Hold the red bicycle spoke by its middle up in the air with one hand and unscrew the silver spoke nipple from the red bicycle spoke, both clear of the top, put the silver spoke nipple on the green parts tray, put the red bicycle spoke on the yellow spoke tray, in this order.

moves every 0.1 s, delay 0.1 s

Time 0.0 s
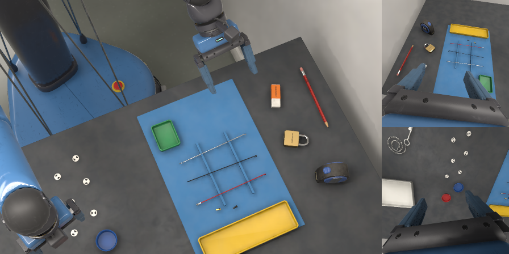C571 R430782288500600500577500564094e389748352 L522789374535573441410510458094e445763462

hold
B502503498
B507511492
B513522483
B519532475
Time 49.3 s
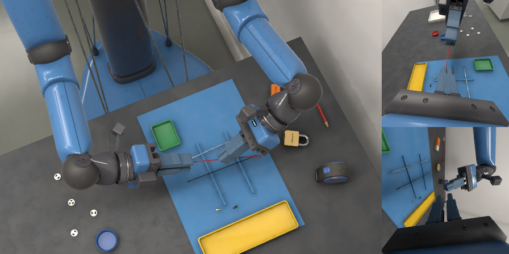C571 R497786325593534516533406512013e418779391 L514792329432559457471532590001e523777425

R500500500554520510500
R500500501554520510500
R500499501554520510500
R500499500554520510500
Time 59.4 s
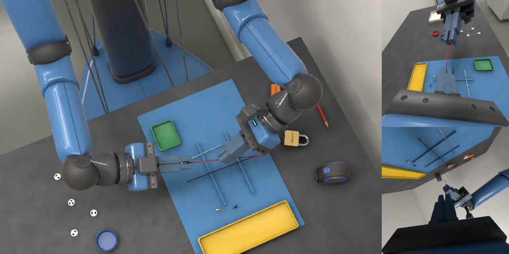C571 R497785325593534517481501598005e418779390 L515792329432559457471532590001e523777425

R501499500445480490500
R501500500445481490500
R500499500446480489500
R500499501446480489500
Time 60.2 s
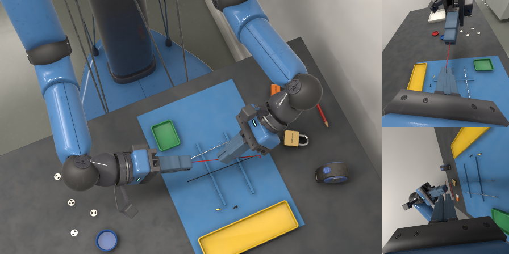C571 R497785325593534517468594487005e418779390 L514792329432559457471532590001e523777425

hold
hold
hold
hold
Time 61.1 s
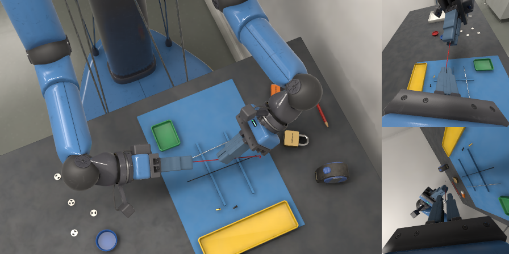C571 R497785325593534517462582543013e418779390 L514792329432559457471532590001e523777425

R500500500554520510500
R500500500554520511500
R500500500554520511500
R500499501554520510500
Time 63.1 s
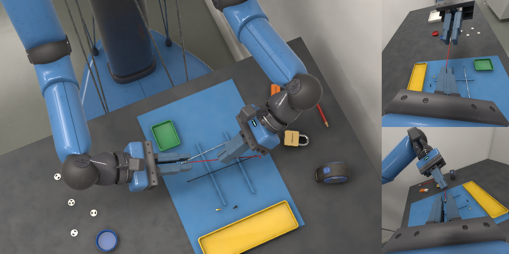C571 R497785326593534517508526404013e418779391 L514792329432559457471532590001e523777425

R500499500554520511500
R500499500551519510487
R500500500531512506500
R500500500510504502500
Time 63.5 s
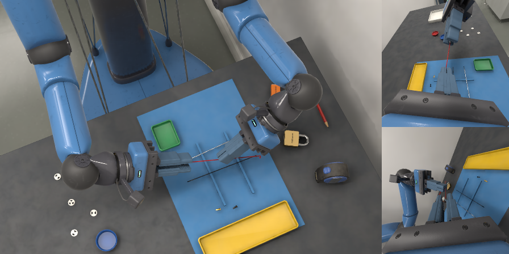C571 R497785325592534517481580443012e418779391 L514792329432559457471532590001e523777425

hold
R500500500500500500500
hold
R500500500496499499500
R500499501477492495500
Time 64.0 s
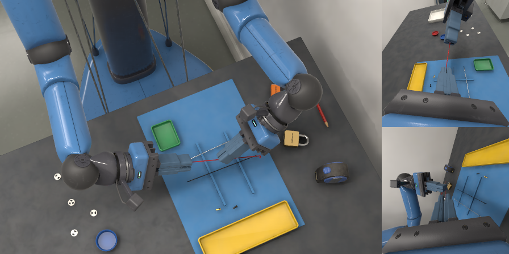C571 R497785325593534516481579442005e418779391 L514792329432559457471532590001e523777425

R500499501457484492500
R500500500448480491500
R500500500446480490500
R500500500446480489500
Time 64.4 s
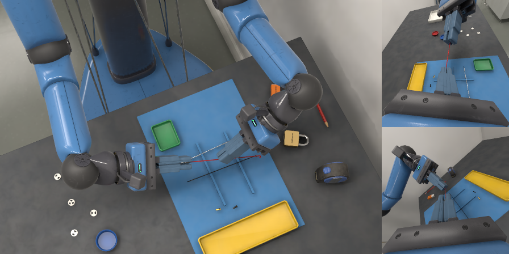C571 R497785325593534516510519402005e418779391 L514792329432559457471532590001e523777425

R499500500446480490500
R500500500446480490500
R500500500446480490500
R500499500446480490500
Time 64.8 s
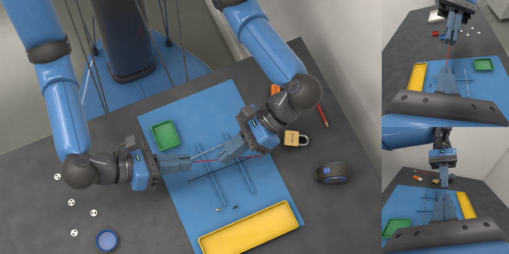C571 R497785325593534516534440428005e418779391 L514792329432559457471532590001e523777425

R500500500446480491500
R500500500446480490500
R500500501446480490500
R500500500445480490500
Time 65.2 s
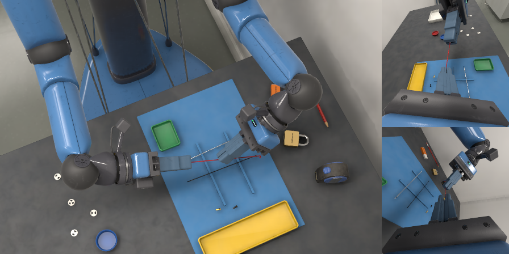C571 R497785326593534516533406507005e418779391 L514792329432559457471532590001e523777425

R500500500446480490500
R500500500446480490500
R500500500446480490500
R500500500446480490500
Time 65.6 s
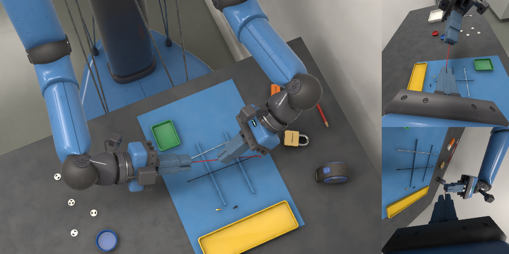C571 R497785326593534517506442581005e418779391 L514792329432559457471532590001e523777425

R500499500446480490500
R500499500445481490500
R500500500445481490500
R500500501446480490500
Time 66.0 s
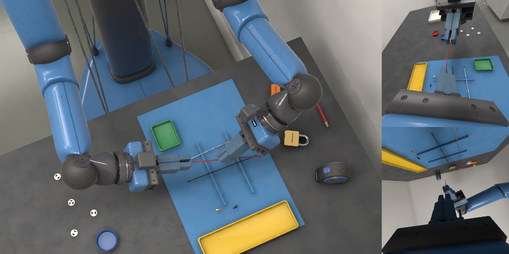C571 R497785325593534516475522594005e418779391 L514792329432559457471532590001e523777425

R500500500446480490500
R500500500446480490500
R500500500446480490500
R500499500446480490500
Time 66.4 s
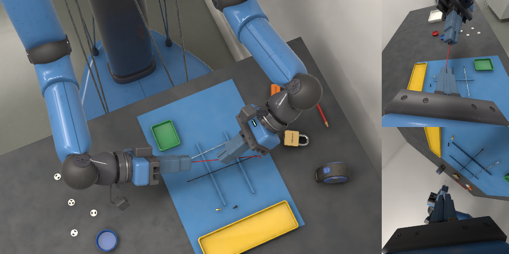C571 R497785326592535517462585536005e418779391 L514792329432559457471532590001e523777425

R500499500450481490510
R500500500469489494508
R500500500489496498500
hold
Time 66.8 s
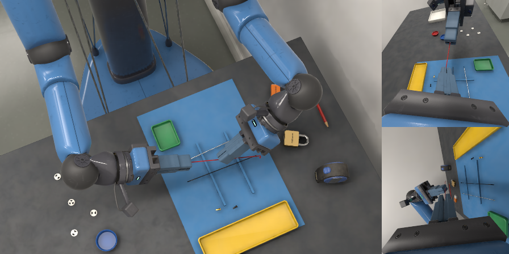C571 R497785325592535517468593485014e418779391 L514792329432559457471532590001e523777425

hold
hold
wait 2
R500500501523509504500
R500500501546517508500
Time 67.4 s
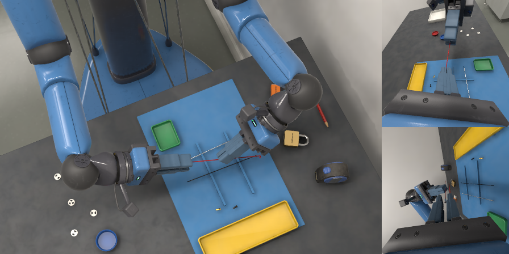C571 R497785326592534517465594500013e418779391 L514792329432559457471532590001e523777425

R500499500553520510500
R500499499554520510500
R500500500554520510500
R500500500554520510500
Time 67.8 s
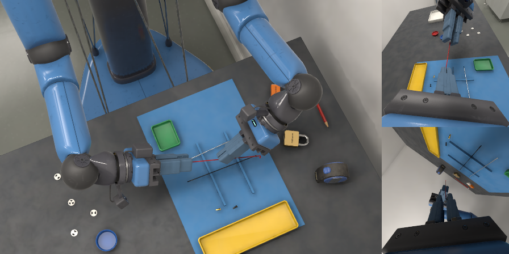C571 R497785325593534516466555577013e418779391 L514792329432559457471532590001e523777425

R500500501554520510500
R500499501555520510500
R500499500555520510500
R500500500554519510500
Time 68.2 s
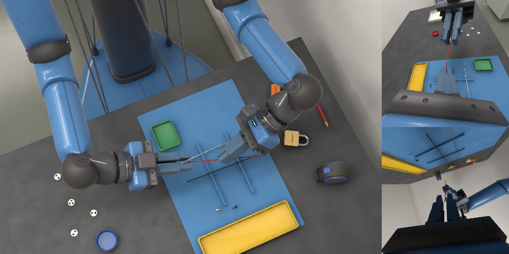C571 R497785326593534516493474596013e418779391 L514792329432559457471532590001e523777425

R500500500554519510500
R500500500554520510500
R500500500554520511500
R500500500554520510500
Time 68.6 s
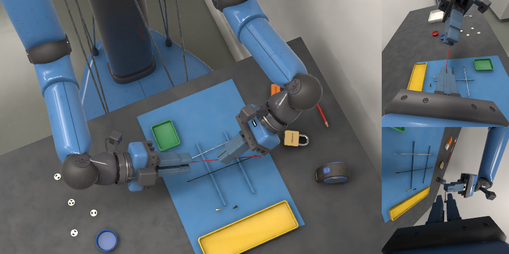C571 R497786326592534516524413543013e418779391 L514792329432559457471532590001e523777425

R500499500554520510500
R499499501554520510500
R500499500554520510500
R500500500554520510500
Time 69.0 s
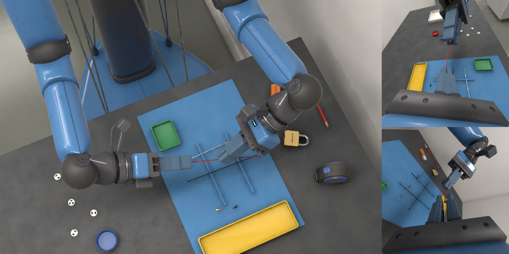C571 R497785326593534516538418458013e418779391 L514792329432559457471532590001e523777425

R500500500554520510500
R500500500554520510500
R500500500554520510500
R500500500554520510500
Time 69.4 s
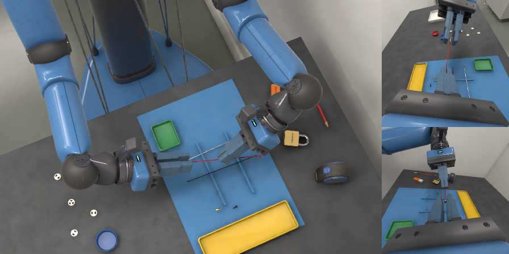C571 R497785325592534516523484404013e418779391 L514792329432559457471532590001e523777425

R500499501554520510500
R500499501555520510500
R500500500555520510500
R500500500550519509487
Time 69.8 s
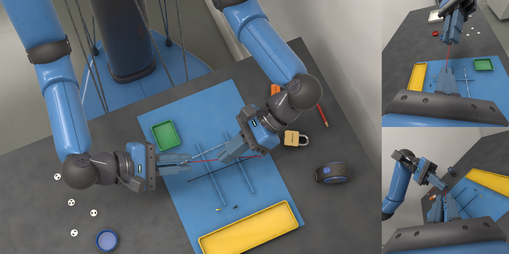C571 R497785326593534517491563423013e418779391 L514792329432559457471532590001e523777425

R500500500531512506500
hold
hold
hold
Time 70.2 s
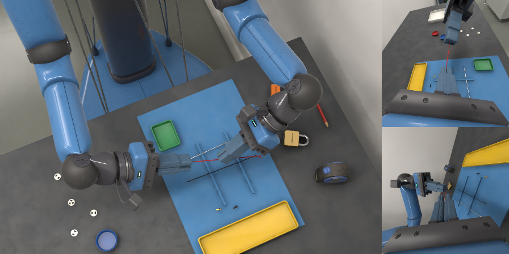C571 R497785326593534516480581444005e418779391 L514792329432559457471532590001e523777425

hold
R500499500496498499500
R500499500477491495500
R500499500457484492500
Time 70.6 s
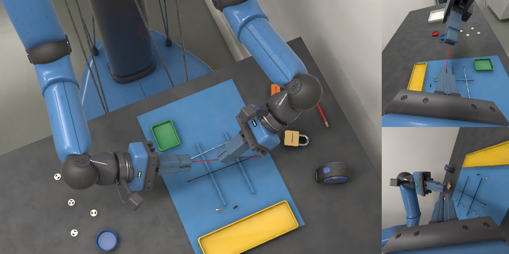C571 R497785326593534517487571431005e418779391 L514792329432559457471532590001e523777425

R499500500448481490500
R499500500446480489500
R500500500446480490500
R500499500446481490500
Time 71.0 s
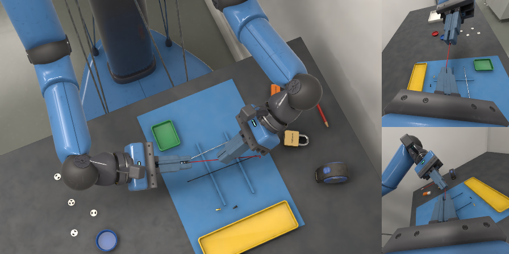C571 R497785325593534517518498402005e418779391 L514792329432559457471532590001e523777425

R500499501446480490500
R500500501446480490500
R500500500446480489500
R500500500446480489500
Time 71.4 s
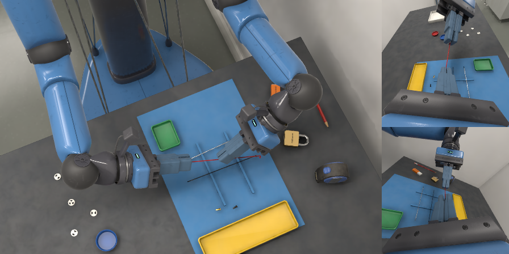C571 R497785326593533517537425444005e418779391 L514792329432559457471532590001e523777425

R499500500446480490500
R499500500446480490500
R500500500446481490500
R500499500445481490500
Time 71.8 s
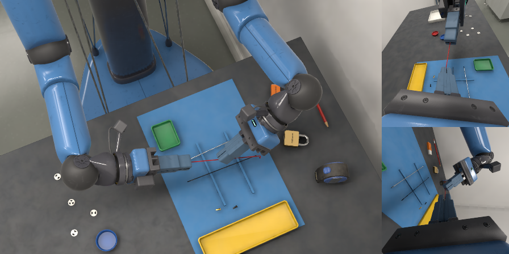C571 R497785325593533517528408529005e418779391 L514792329432559457472532590001e523777425

R500499500445480490500
R500500500446480490500
R500500500446481490500
R500500500446481490500
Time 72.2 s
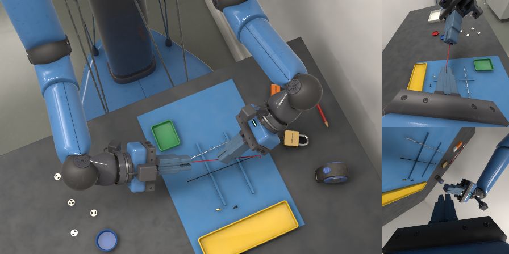C571 R497785326593534517498460592005e418779391 L514792329432559457471532590001e523777425

R500500500445480490500
R500499500446480490500
R500499500446481490500
R500500500446480489500
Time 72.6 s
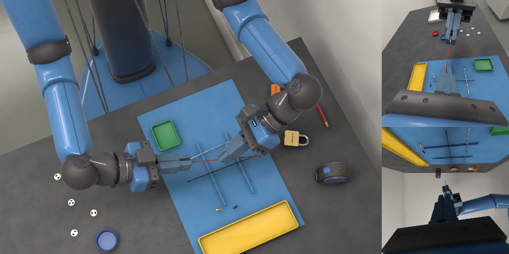C571 R497785325593534517469542586005e418779391 L514792329432559457471532590001e523777425

R500500500446480489500
R500500500446481490500
R500500500445481490500
R500499501449482490510
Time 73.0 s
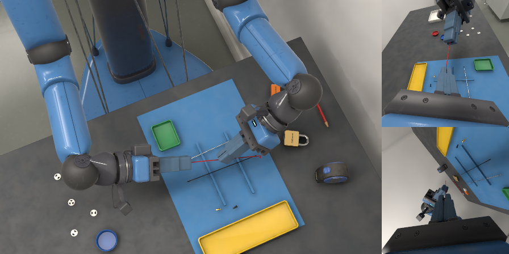C571 R497785325593534517463592515005e418779391 L514792329432559457471532590001e523777425

R500499501469488494508
R500499500489496498500
hold
R500500500
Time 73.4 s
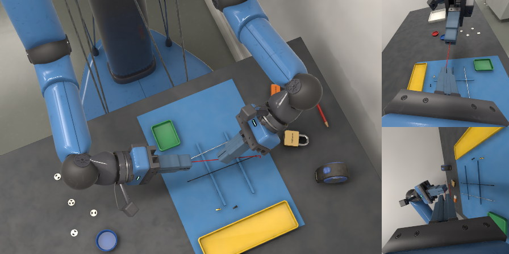C571 R497785325593534516468594485013e418779391 L514792329432559457471532590001e523777425

hold
hold
hold
R500500500523508504500
R500500500546517509500
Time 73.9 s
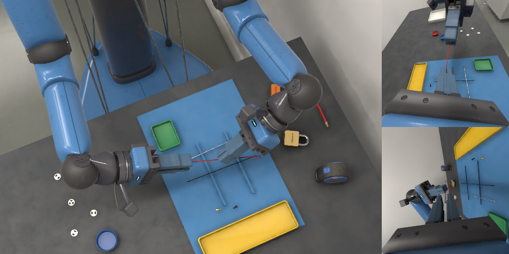C571 R497785326593534517466594500013e418779391 L514792329432559457471532590001e523777425

R500499500554520510500
R500499501554520510500
R500500500554519510500
R500500500555519510500
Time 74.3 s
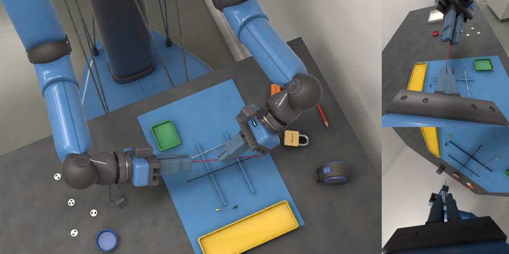C571 R497785326593534517466555577013e418779391 L514792329432559457471532590001e523777425

R500500500554520510500
R499500500554520511500
R500500500554520511500
R500499500554520510500
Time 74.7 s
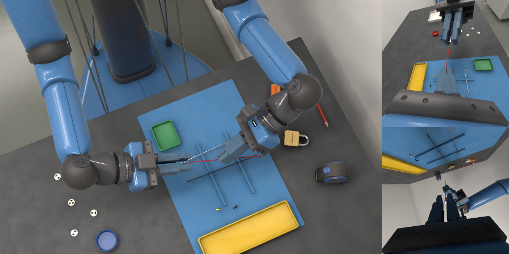C571 R497785325593534516493474596013e418779391 L514792329432559457471532590001e523777425

R500499500554519510500
R500500500554519510500
R500500500554520510500
R500500500555520510500
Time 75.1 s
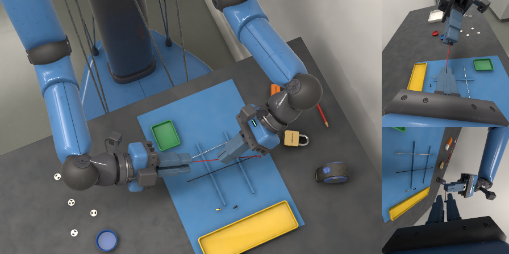C571 R497785325593534517524413544013e418779390 L514792329432559457471532590001e523777425

R500500500554520510500
R500500500554520511500
R500500501554519511500
R500499500554520510500
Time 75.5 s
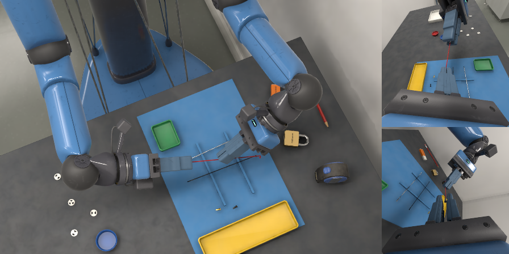C571 R497786325592534517538418458013e418779390 L514792329432559457471532590001e523777425

R500499500554520510500
R499500500554520510500
R500500500554520510500
R500500500554520511500
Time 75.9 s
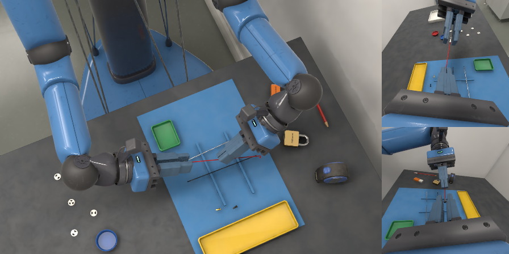C571 R497785325593534517523484404013e418779390 L514792329432559457471532590001e523777425

R500499500554520511500
R500499500554520510500
R500500501554520510500
R500500500551518510487
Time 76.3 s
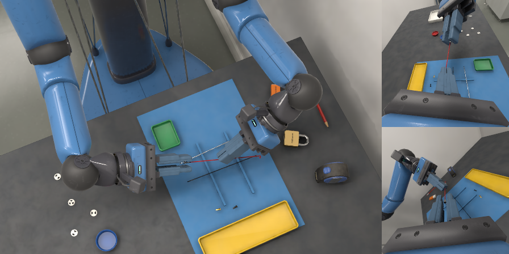C571 R497785325593534517491562422013e418779390 L514792329432559457471532590001e523777425

R500500500531511506500
R500500500510504502500
hold
R500499500500500500500
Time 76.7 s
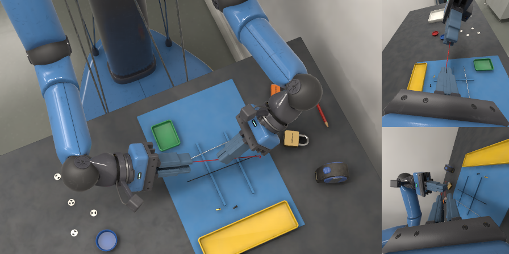C571 R497785325592534517481580444006e418779390 L514792329432559457471532590001e523777425

hold
R500500500496499499500
R500500500477492495500
R500500501457484492500
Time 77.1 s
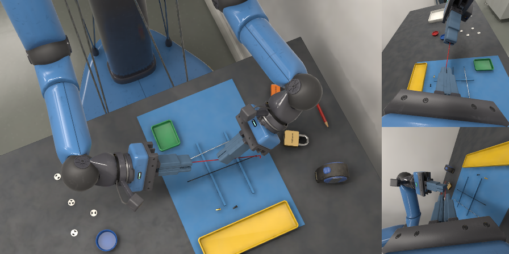C571 R497785325593534517487571431005e418779390 L514792329432559457471532590001e523777425

R500500501448481490500
R500500500446480489500
R500500500446480490500
R499500500446480490500
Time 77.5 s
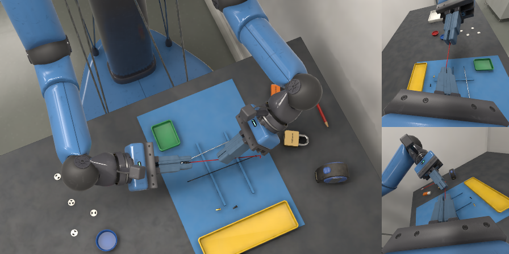C571 R497785325593534517518499402005e418779390 L514792329432559457471532590001e523777425

R500500500446480490500
R500500500446480490500
R500500500446480489500
R500500500446480489500
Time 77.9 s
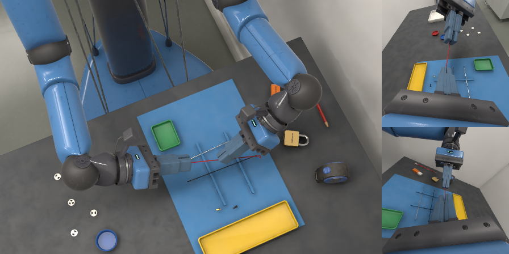C571 R497785325593534517537426445005e418779390 L514792329432559457471532590001e523777425

R500500500446480490500
R500500500445480490500
R500500500446480490500
R500500500446480490500
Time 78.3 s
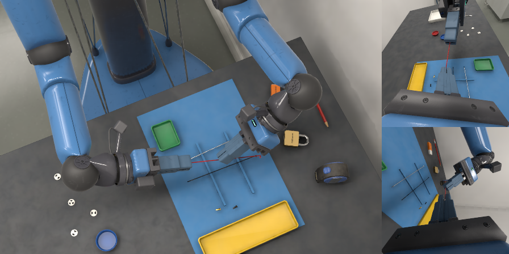C571 R497786325592534518528409529005e418779390 L514792329432559457471532590001e523777425

R500499500446481489500
R500499500446481489500
R500500500446480490500
R500500500446480490500
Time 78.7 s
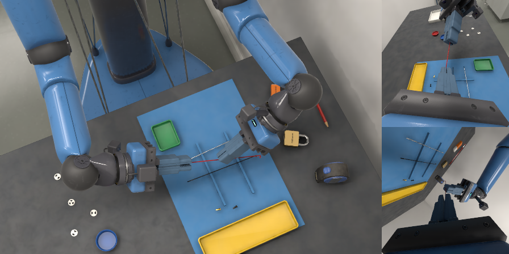C571 R497785325592534517498460592005e418779390 L514792329432559457471532590001e523777425

R500500500446480489500
R500499500446480489500
R500499500446480489500
R500500500446481489500
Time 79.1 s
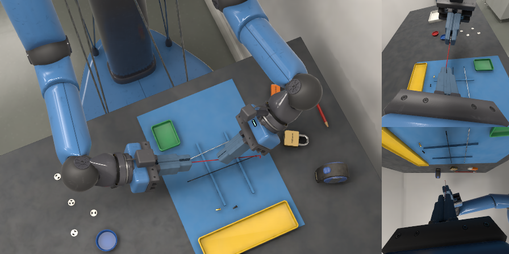C571 R497785325592534518468541585005e418779390 L514792329432559457471532590001e523777425

R500500500445481489500
R500500500445480490500
R500499500446480490500
R500499500450482490510
